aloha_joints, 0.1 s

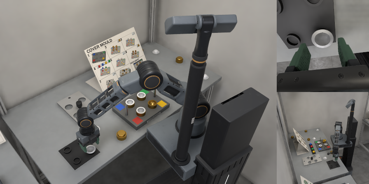R joints -70 42 87 0 51 60, 236 490 945, 0 0 -100, 18 -98 0, 61. Torso joints 544. Base. Camera -555 730 1967, 63 -42 -65, -54 -84 1
[-1.226, 0.729, 1.523, -0.004, 0.886, 1.044, 0.65, 0.544, 0.000, 0.000, 0.000]

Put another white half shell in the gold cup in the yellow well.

[-1.227, 0.736, 1.518, -0.001, 0.878, 1.043, 0.65, 0.544, 0.000, 0.000, 0.000]
